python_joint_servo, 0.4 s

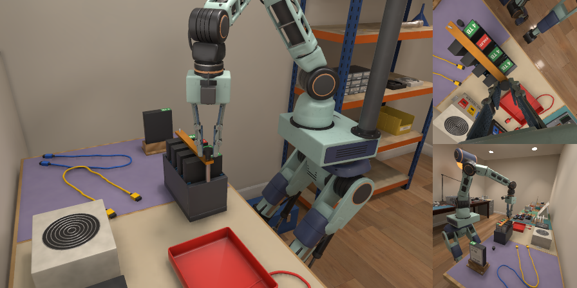R joints 16 31 56 95 -28 69 -24, 474 203 210, 0 -1 -100, -94 34 -1, 23. Torso joints 311. Base. Camera 695 875 569, -30 -84 -44, -94 33 1
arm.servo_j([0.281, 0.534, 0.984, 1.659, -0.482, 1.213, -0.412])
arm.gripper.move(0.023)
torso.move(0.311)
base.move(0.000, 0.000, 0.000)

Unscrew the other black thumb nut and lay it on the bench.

arm.servo_j([0.380, 0.651, 1.198, 1.644, -0.636, 1.304, -1.236])
arm.gripper.move(0.000)
